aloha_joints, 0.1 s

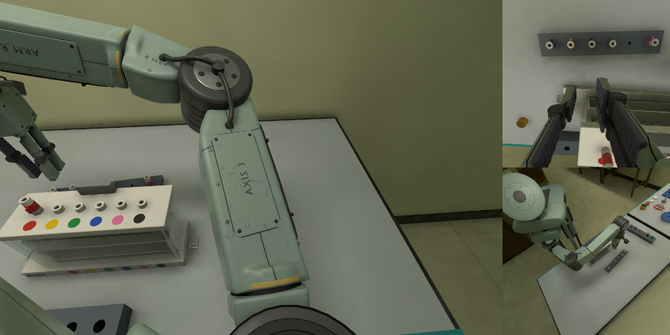R joints -35 114 -80 81 -67 103 86, 327 528 165, 0 -1 -100, 57 -82 1, 26. Torso joints 611. Base. Head 26 46. Camera 228 35 481, 62 30 -72, 44 -90 0
[-0.602, 1.981, -1.392, 1.422, -1.178, 1.802, 1.498, 0.22, 0.611, 0.000, 0.000, 0.000, 0.453, 0.803]

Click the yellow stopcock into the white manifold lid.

[-0.641, 1.909, -1.471, 1.361, -1.262, 1.730, 1.427, 0.22, 0.611, 0.000, 0.000, 0.000, 0.454, 0.803]
